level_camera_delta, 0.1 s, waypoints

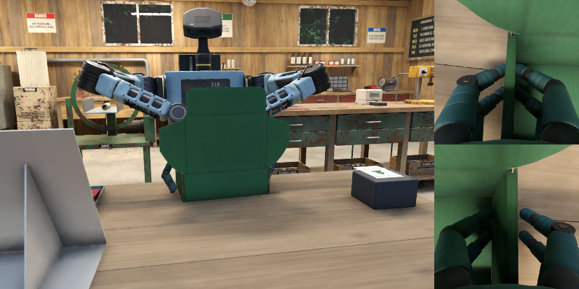R -104 305 913, 8 86 -50, -97 -5 -24, 35, tips 19 -26 131, 19 25 131, -19 26 131, -19 -29 131. L 140 299 964, 23 74 -63, -96 6 -29, 4, tips 19 16 130, 19 -4 130, -19 -4 130, -19 16 129. Base. Camera 334, 0 20 98, 100 1 0

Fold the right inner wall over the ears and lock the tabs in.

R500501500499500502495t500502500i500498500m500498500r500501500 L502503499496499499496t500478489i499528480m499528481r498475487 B500500500
